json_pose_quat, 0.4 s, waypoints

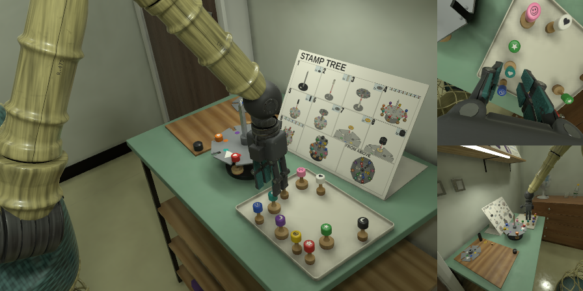R 592 -366 97, 0 0 -100, 8 -100 0, 40. Base. Camera -14 -983 779, 51 67 -54, 73 -67 -15
{"arm": {"position": [0.592, -0.366, 0.097], "rotation": [0.001, -0.999, -0.041, 0.001], "gripper": 0.040}, "base": [0.000, 0.000, 0.000]}

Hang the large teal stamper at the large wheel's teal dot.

{"arm": {"position": [0.592, -0.367, 0.067], "gripper": 0.039}}
